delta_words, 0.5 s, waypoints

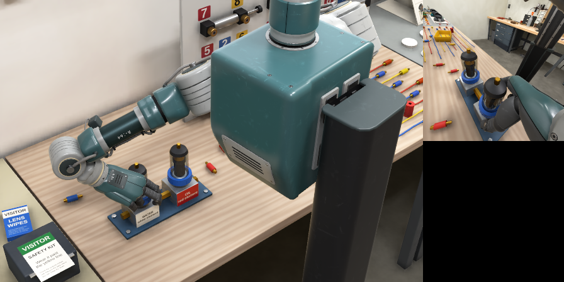R -163 1059 1107, 14 89 43, 95 -1 -30, 71, tips 15 4 125, 23 90 126, 7 90 126, -10 40 63, -21 39 59. Base. Camera 1136, 0 63 78, 100 -1 0

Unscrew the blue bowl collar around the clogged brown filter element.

R left 3 away 4 cw 63 tipleft 1 close 1t500500500i500500500m500500500r500500502l500500501 B500500500
